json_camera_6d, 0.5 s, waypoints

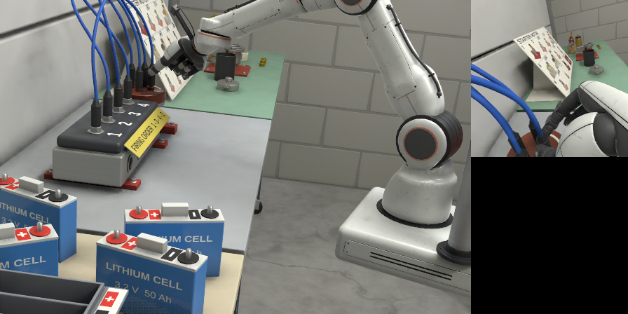R -235 -250 1855, -77 52 37, 20 -35 91, 4, tips 26 51 175, 28 87 178, 10 65 88, -14 62 79, -32 59 72. Base. Camera 592, 9 -94 -34
{"arm": {"position": [-0.235, -0.250, 1.855], "rotation": [-0.603, -0.780, -0.164, 0.204, -0.349, 0.915], "gripper": 0.004, "thumb": [0.026, 0.051, 0.175], "index": [0.028, 0.087, 0.178], "middle": [0.010, 0.065, 0.088], "ring": [-0.014, 0.062, 0.079], "little": [-0.032, 0.059, 0.072]}, "base": [0.000, 0.000, 0.000]}

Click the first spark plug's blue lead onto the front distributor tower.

{"arm": {"position": [-0.238, -0.226, 1.860], "rotation": [-0.615, -0.770, -0.173, 0.205, -0.368, 0.907], "gripper": 0.000, "thumb": [0.026, 0.080, 0.163], "index": [0.028, 0.056, 0.165], "middle": [0.010, 0.065, 0.089], "ring": [-0.014, 0.062, 0.079], "little": [-0.031, 0.059, 0.072]}, "base": [0.000, 0.000, -0.001]}
